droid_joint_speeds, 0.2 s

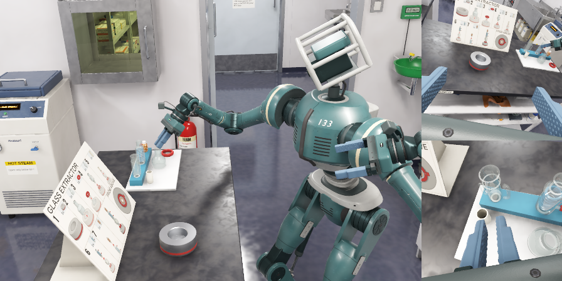R joints 11 58 16 114 -127 85 16, 485 -463 158, 68 -7 -73, -10 -100 0, 13. L joints 9 58 56 135 -62 87 7, 300 289 358, 63 -70 -33, -71 -69 12, 110. Torso joints 368. Base. Camera 1079 943 887, -46 -78 -43, -85 52 -3

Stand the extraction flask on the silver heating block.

[-0.37, -0.05, 0.40, -0.02, -0.01, -0.05, -0.13, 0.52, 0.00, 0.00, 0.00, 0.00, 0.00, 0.00, 0.00, 0.00, 0.000, 0.000, 0.000, 0.00]
